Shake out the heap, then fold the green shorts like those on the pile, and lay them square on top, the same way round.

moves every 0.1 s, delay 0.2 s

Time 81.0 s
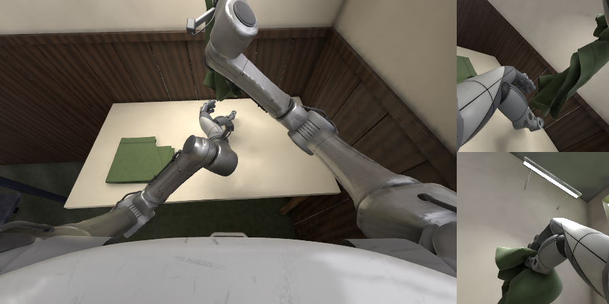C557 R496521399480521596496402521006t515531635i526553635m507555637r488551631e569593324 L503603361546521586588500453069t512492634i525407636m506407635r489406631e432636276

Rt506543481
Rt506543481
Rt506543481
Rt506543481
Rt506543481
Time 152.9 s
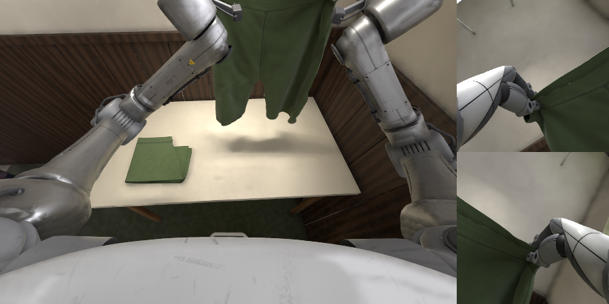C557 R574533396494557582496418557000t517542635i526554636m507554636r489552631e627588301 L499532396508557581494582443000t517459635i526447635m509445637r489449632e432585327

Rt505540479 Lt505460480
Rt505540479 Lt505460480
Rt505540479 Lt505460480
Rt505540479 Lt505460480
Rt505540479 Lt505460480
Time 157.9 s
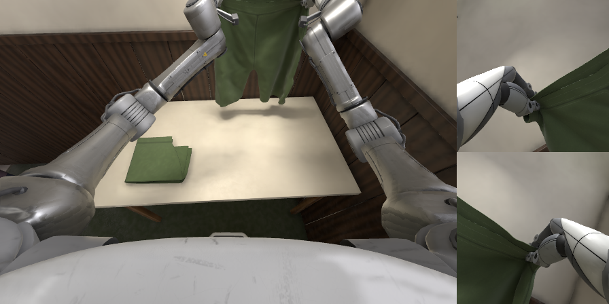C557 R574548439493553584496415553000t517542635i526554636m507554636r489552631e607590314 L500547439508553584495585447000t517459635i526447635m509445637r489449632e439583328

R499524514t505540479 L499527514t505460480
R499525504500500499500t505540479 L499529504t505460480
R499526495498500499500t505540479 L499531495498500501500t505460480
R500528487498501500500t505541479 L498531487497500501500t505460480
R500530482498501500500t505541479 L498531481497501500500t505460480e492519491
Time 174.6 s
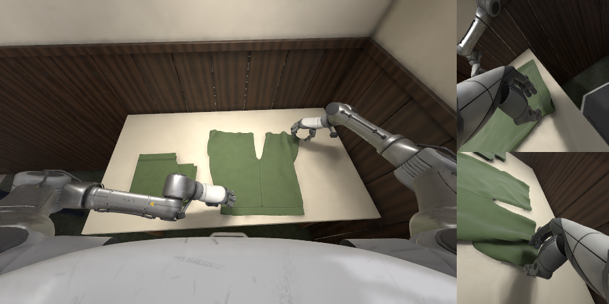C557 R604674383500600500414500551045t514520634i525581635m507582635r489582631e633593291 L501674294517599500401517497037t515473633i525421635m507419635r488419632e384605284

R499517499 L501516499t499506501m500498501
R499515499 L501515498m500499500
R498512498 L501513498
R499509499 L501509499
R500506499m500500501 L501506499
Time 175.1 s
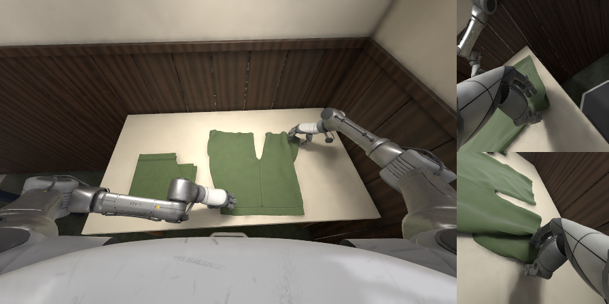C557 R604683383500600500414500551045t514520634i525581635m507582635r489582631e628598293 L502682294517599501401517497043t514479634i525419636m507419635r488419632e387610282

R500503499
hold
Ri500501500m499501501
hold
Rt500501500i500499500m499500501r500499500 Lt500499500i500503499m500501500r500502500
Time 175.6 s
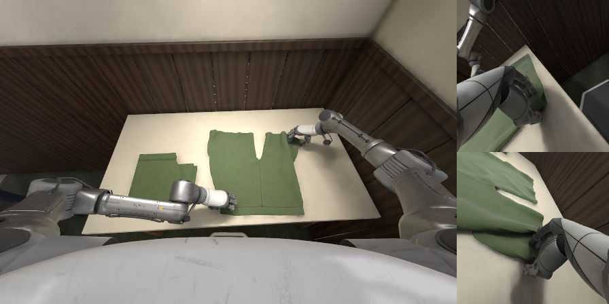C557 R604687383499600501414499551044t514520634i525581635m507580634r489582631e626600294 L503686294517599501401517497044t514479634i525419636m507419635r488419632e389611282

Rt501504500i500496500m500497501r500496500 Lt501495500i500506499m500504500r500506500
Ri500496500 Li500505500
Rt501504500i500496500m500497501r500496500 Li500504500m500504500r500506500
Rt500503500i500496500m500497501r500496500 Lt501496500i500504500m500504500r500506500
Rt500503500i500496500m500497501r500496500 Li500504500m500504500r500506500
Rt500503500i500495500m500497501r500496500 Lt501496500i500504500m500504500r500506500
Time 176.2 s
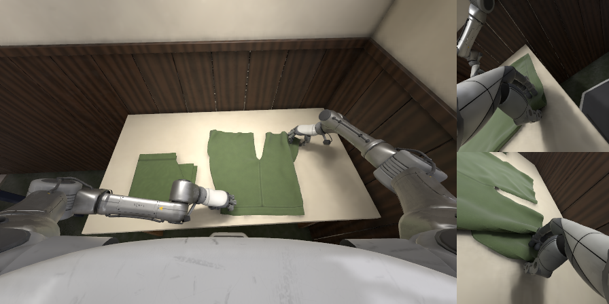C557 R604687383499600501414499551036t514524634i525577635m506577634r489577631e627600294 L503686294517599501401517497035t514475634i525426635m507424635r488426632e389611281

Rt500503500i500495500m500497501r500496500 Lt501496500i500504500m500504500r500506500
Rt500503500i500495500m500497501r500496500 Lt501496500i500504500m500504500r500506500
Rt501503500i500495500m500497501r500496500 Lt501496500i500504500m500504500r500506500
Rt501504500i500495500m500497501r500496500 Lt501496500i500504500m500504500r500506500
Ri500494500m500497501r500496500 Lt501496500i500504500m500505500r500506499
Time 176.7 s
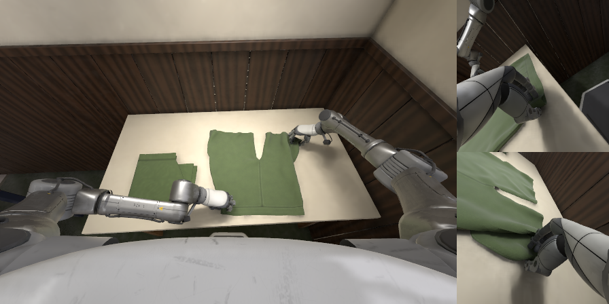C557 R603687383499600501414499551027t515528634i525571636m506572634r489571631e626600294 L503686294517599501401517497024t515471634i525431635m506430635r488435632e389611281

Rt501504501i500494500m500497501r500496500 Lt501496500i500505500m500505500r500506499
Ri500493500m500497501r500496500 Lt501496500i500505500m500505500r500506500
Rt501504500i500493499m500497501r500496500 Lt501496500i500505500m500505500
Rt501506500i500492499m500497501r500496500 Lt501496500i500505500m500505500r500504500
Rt501506500i500492500m500496501r500496500 Lt501495500i500506500m500505500
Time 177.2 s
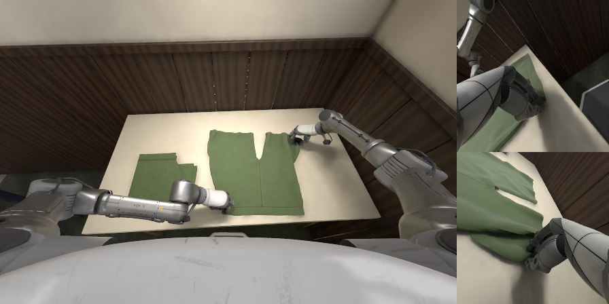C557 R603687383499600501414499551015t516533635i525564636m506565635r489564631e627600294 L503686294517599501402517497010t516464634i525439636m506438635r488445632e389611281

Rt501506500m500497501r500496500 Lt501495500i500506500m500505500
Rt501508500i499499499m500496501r500496500 Lt501495500i500506499m500505500
Rt501508499i499500498m500496500r500496500 Lt501494500i500506499m500506500
Rt502509499m500496500r500496500
Rt501505499m500496501r500496500 Lt502482494i497510496m499506497
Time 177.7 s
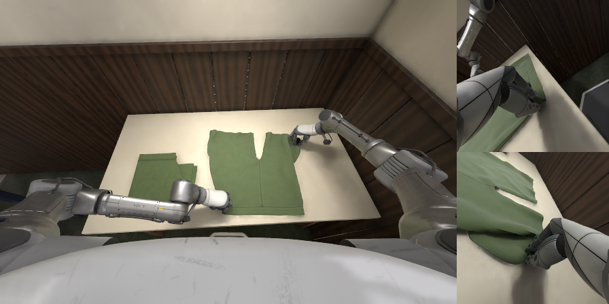C557 R604686383500600501414499551003t516538636i525557636m506559635r489558631e627600294 L503686294517599501402517497001t516462635i526445636m507444636r488448631e389611281

Rt501505498i500498499m500501500r500496500 Lt504466486i494517492m499511494
Rt502518493i498490497m500497498 Lt506456478i493522489m499514492
Rt504532486i497483493m499494496 Lt506457478
Rt505541479i495477489m499490495 Lt506458478
Rt505540479 Lt506459479
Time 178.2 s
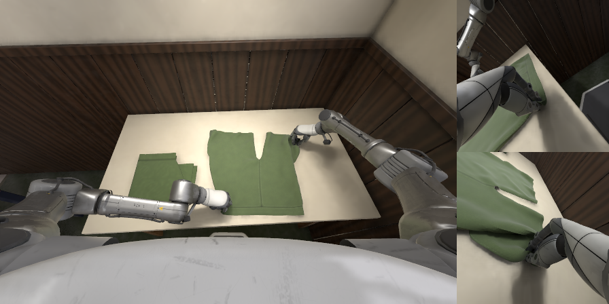C557 R604687383500600501414499551000t517542635i525559636m507557634r489552631e626600294 L503686294517599501402517497000t517459635i527447635m504448636r488448631e389611281

Rt505539480i494478490 Lt505460479
Rt505539480 Lt505460479
Rt505539480 Lt505460479
Rt505538479 Lt505460479
R500502498t505538479 Lt505460479
R500499498499499499500t505538479 Lt505460479
R500494498499499498500t505538479 Lt505460479
R500487499499499497500t505538479 Lt505460479
R501481499498499497500t505538479 Lt505460479
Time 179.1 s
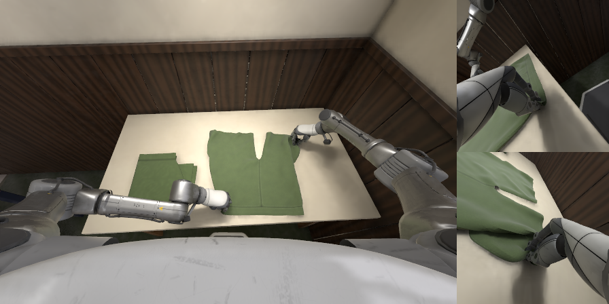C557 R604686383500600500414500551000t517544635i527558636m506557634r489553631e626599294 L502686294517599501402517497000t517458635i526446636m503449635r488449631e388611281

R502478500498498496500t505538479 Lt505460479
R504477501498498496500t505538480e505484508 Lt505460479
R506481502497498496500t505538480 Lt505460479
R507484502497498495500t505538480 Lt505460479
R507490501497497494500t505538480 Lt505460479
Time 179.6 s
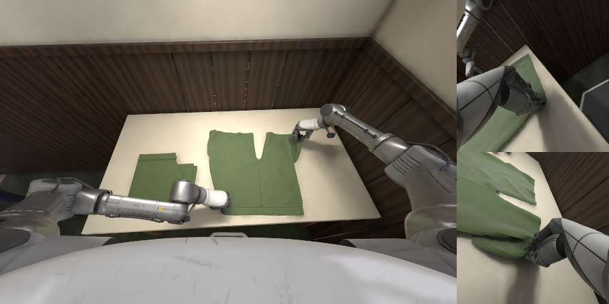C557 R605677383507600497413507548000t518544634i527558636m506558634r489553631e631593294 L502686294517599501402517497000t517458635i526446636m503449635r488449631e388611281

R509492502497496494500t505538480 Lt505460479
R512495503497496493500t505538480 Lt505460479
R514496504497495492500t505537480 Lt505460479
R515497503497495493500t505537480 Lt505460479
R515497503497495494500t505537480 Lt505460479
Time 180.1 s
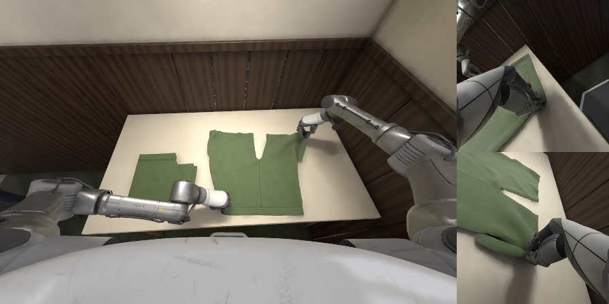C557 R610673385516598492411518543000t518545634i527558636m506558635r489553631e629588299 L502686294517599501402517497000t517458635i526446636m503449635r488449631e388611281

R513498501498496495500t505537480 Lt505460479
R508498501499498496500t505537480 Lt505460479
Rt505537480 Lt505460479
R501498499t505537480 Lt505460479
R500498499500500499500t505537480 Lt505460479
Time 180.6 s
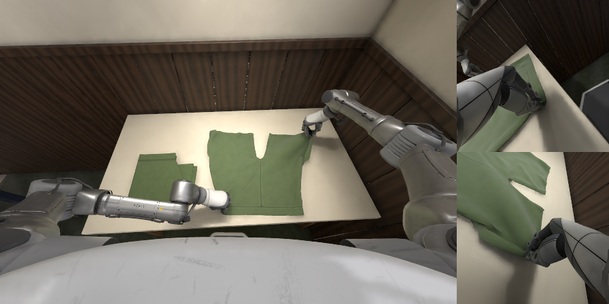C557 R619672386528595489411530534000t518545634i527558636m506558635r489553632e625586304 L502686294517599501402517497000t517458635i526446636m503449635r488449631e388611281

Rt505537480 Lt505460479
Rt505537480 Lt505460479
Rt505537480 Lt505460479
Rt505537480 Lt505460479
Rt505537480 Lt505460479
R500496498t505537480 Lt505460479
R499492498500500501500t505537480 Lt505460479
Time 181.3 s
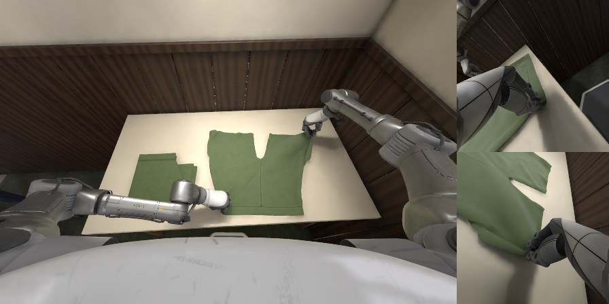C557 R619672386529595489411531533000t518545634i527558636m506558635r489553632e625586305 L502686294517599501402517497000t517458635i526446636m503449635r488449631e388611281

R498487498t505537480 Lt505460479
R497483497501500501500t505537480 Lt505460479
R497479496501500502500t505537480 Lt505460479
R496477496501500502500t505537480 Lt505460479
R495477495501500502500t505537480 Lt505460479
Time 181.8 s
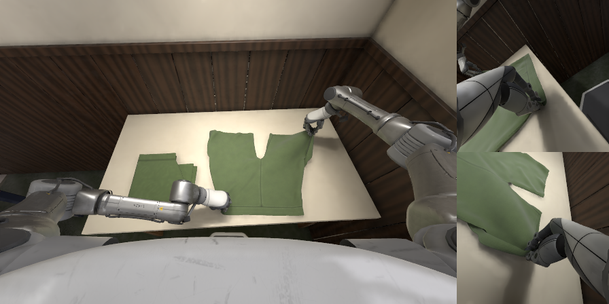C557 R618666386527596490410529534000t518545634i527558636m506558635r489553632e628584303 L502686294517599501402517497000t517458635i526446636m503449635r488449631e388611281

R493477495501500503500t505537480 Lt505460479
R493477494501500504500t505537480e510489495 Lt505460479
R493478494501500504500t505537480 Lt505460479
R492478493501500505500t505537480 Lt505460479
R491479492501500505500t505537480 Lt505460479
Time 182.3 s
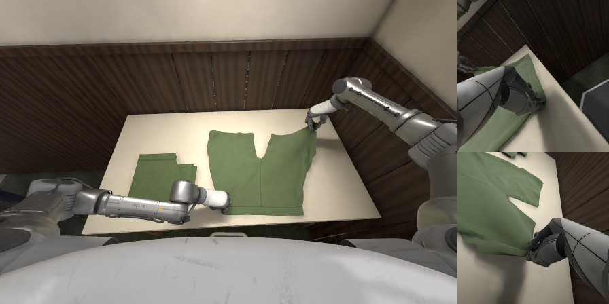C557 R615654384522597492409524534000t518545634i527558636m506558635r489553632e635579299 L502686294517599501402517497000t517458635i526446636m503449635r488449631e388611281

R491481493502500505500t505537480 Lt505460479
R491483493502501504500t505537480 Lt505460479
R493487494501501503500t505537480 Lt505460479
R494491495500500503500t505537480 Lt505460479
R497495497t505537480 Lt505460479
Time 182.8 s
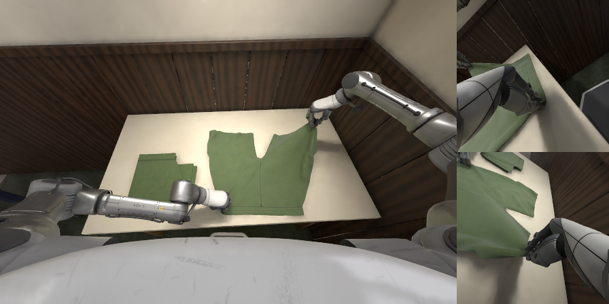C557 R610644381515599495408516535000t518545634i527558636m506558635r489553632e641575293 L502686294517599501402517497000t517458635i526446636m503449635r488449631e388611281

Rt505537480 Lt505460479
Rt505537480 Lt505460479
R499498499t505537480 Lt505460479
Rt505537480 Lt505460479
Rt505537480 Lt505460479
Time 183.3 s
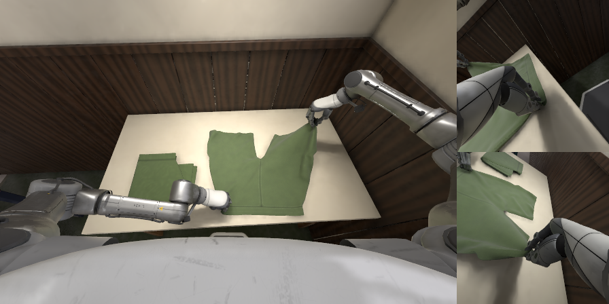C557 R609643380513599495407514535000t518545634i527558636m506558635r489553632e642574292 L502686294517599501402517497000t517458635i526446636m503449635r488449631e388611281

R499498499t505537480 Lt505460479
Rt505537480 Lt505460479
R499498499t505537480 Lt505460479
Rt505537480 Lt505460479
Rt505537480 Lt505460479
Rt505537480 Lt505460479
R500500499t505537480 Lt505460479
R501503500t505537480 Lt505460479
R502507501500500499500t505537480 Lt505460479
R503512502t505537480 Lt505460479
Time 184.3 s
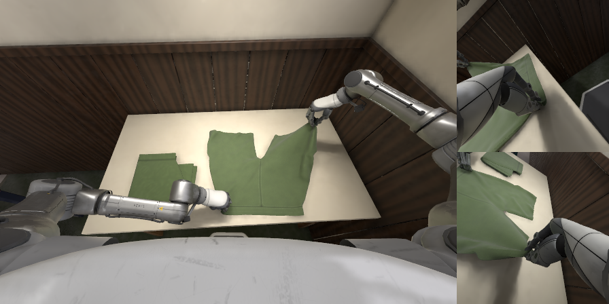C557 R609643380513599495407514535000t518545634i527558636m506558635r489553632e642574293 L502686294517599501402517497000t517458635i526446636m503449635r488449631e388611281

R504516502500500499500t505537480 Lt505460479
R505520502500500498500t505537480 Lt505460479
R505521503500500498500t505537480 Lt505460479
R505521503t505537480 Lt505460479
R505521503500500499500t505537480 Lt505460479
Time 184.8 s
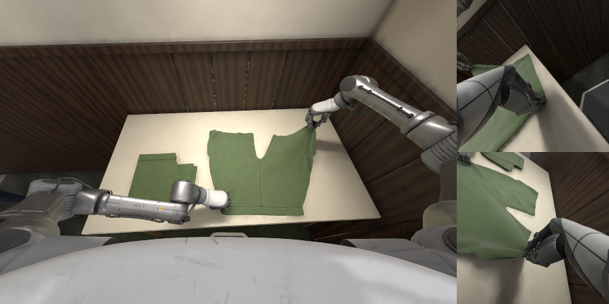C557 R612650382514599494407515535000t518545634i527558636m506558635r489553632e639578294 L502686294517599501402517497000t517458635i526446636m503449635r488449631e388611281

R505522502t505537480 Lt505460479
R505522503500500499500t505537480 Lt505460479
R505522503t505537480 Lt505460479
R504521502t505537480 Lt505460479
R503521501t505537480 Lt505460479
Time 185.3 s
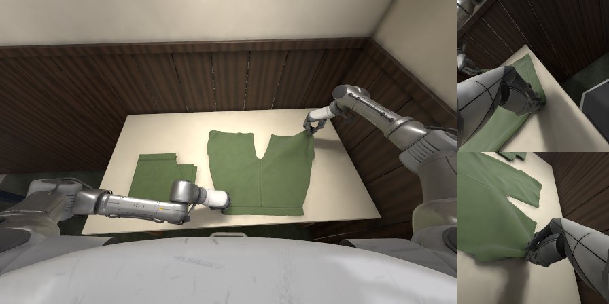C557 R615664384515599493408517534000t518545634i527558636m506558635r489553631e632585298 L502686294517599501402517497000t517458635i526446636m503449635r488449631e388611281

R502522501t505537480 Lt505460479
R501523501501500500500t505537480 Lt505460479
R500521501501500501500t505537480 Lt505460479
R500519500501500501500t505537480 Lt505460479
R500515499501500501500t505537480 Lt505460479
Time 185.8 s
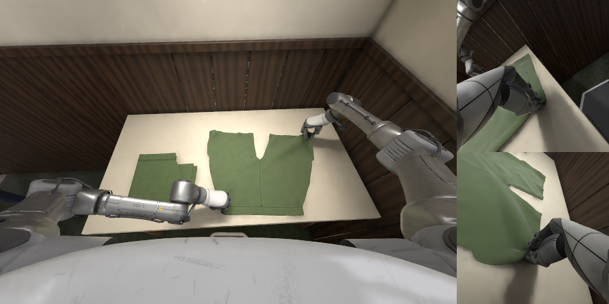C557 R617676385515599494408517534000t518545634i527558636m506558635r489553631e624591303 L502686294517599501402517497000t517458635i526446636m503449635r488449631e388611281

R500510499t505537480 Lt505460479
R499506498501500500500t505537480 Lt505460479
Rt505537480 Lt505460479
Rt505537480 Lt505460479
Rt505537480 Lt505460479
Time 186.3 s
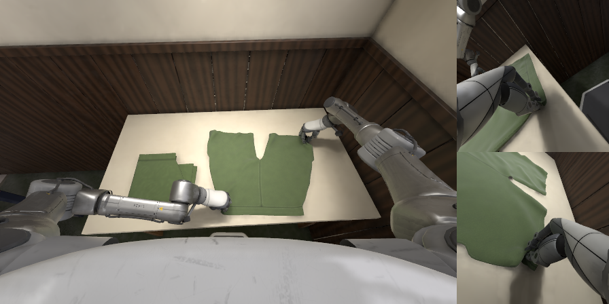C557 R618685386513599495407514535000t518545634i527558636m506558635r489553631e616594307 L502686294517599501402517497000t517458635i526446636m503449635r488449631e388611281

Rt505537480 Lt505460479
Rt505537480 Lt505460479
Rt505537480 Lt505460479
Rt505537480 Lt505460479
Rt505537480 Lt505460479
Rt505537480 Lt505460479
Rt505537480 Lt505460479
Rt505537480 Lt505460479
Rt505537480i493479490 Lt505460479
Rt503526487i495487493m500496497r500505501 Lt505460479
Rt499500497i498505498m501510500r500512501 Lt505460479
Rt496479500i499517500m501517500r500523501 Lt505460479
Rt496475501i500519500m500516501r500517500 Lt505460479
Rt496478501i499517500m500513501r500508499 Lt505460479
